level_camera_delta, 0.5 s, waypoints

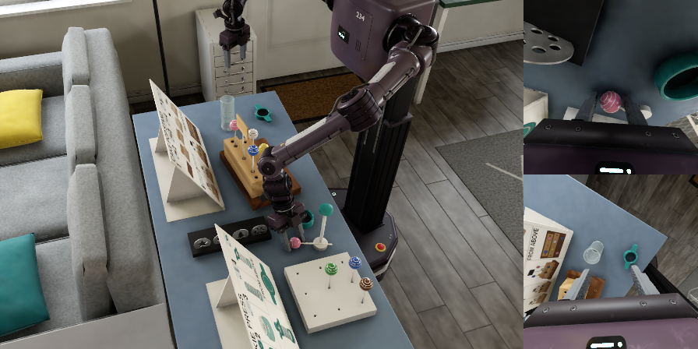R -79 985 1537, 0 100 0, 64 0 77, 70. L 119 1240 922, 27 91 -33, 78 0 63, 46. Base. Camera 1257, 1 71 70, 100 -2 0

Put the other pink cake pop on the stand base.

R500500500 L500500501500500500496 B500500500
